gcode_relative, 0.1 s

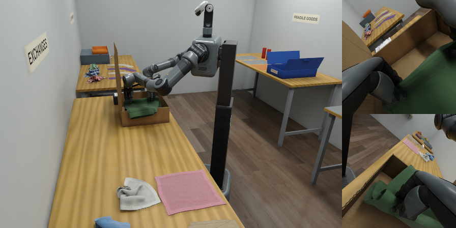R 436 41 128, 0 0 -100, -48 88 0, 2, tips 14 32 123, 24 49 124, 6 52 126, -13 49 122. L 585 129 125, -6 7 -100, -55 83 9, 4, tips 17 -31 124, 24 -51 125, 6 -50 126, -13 -49 122. Base. Camera -214 1835 860, 25 -88 -41, -96 -27 1

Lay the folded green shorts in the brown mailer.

T1 G91 G1 X4.4 Y-7.2 Z-6.1 A0.0 B0.0 C0.0 S0.0
T2 G91 G1 X4.2 Y-7.8 Z-6.0 A0.6 B0.5 C0.0 S0.0
